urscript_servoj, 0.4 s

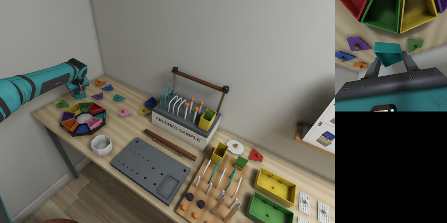R joints -1 12 95 24 58 -61, 831 84 91, 27 35 -90, -79 62 0, 58. Base. Camera 45 -512 764, 73 5 -68, 13 -99 7
servoj([-0.0096, 0.2106, 1.6556, 0.4152, 1.0144, -1.0725])
rq_move(121)
set_base([0.000, 0.000, 0.0000])

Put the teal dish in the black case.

servoj([0.1248, 0.0478, 1.8382, 0.3293, 0.9051, -0.7778])
rq_move(143)
set_base([0.000, 0.000, 0.0002])
